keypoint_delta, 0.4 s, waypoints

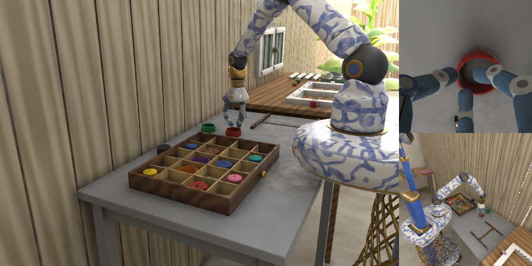R 143 399 1300, 0 100 0, -44 0 90, 21, tips 0 -18 146, 16 9 147, -16 9 147. Base. Camera 458, -1 32 95, 100 2 0

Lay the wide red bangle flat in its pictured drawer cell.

R500528500497500507504500492t500504501i495497500m505497500 B501500500
